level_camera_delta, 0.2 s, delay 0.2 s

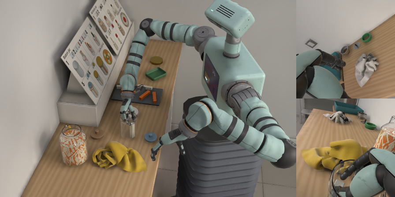R -60 1283 1464, 40 84 -36, -64 -3 -77, 7, tips 13 26 104, 13 54 105, 5 37 61. L 82 950 924, 0 100 0, 98 0 18, 81, tips 13 10 103, 18 -89 104, 3 -90 105. Base. Camera 1383, 1 61 79, 100 -2 0

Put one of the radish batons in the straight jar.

R499485502500500500505t500497500i499503500m500500500 L500500500 B500500500
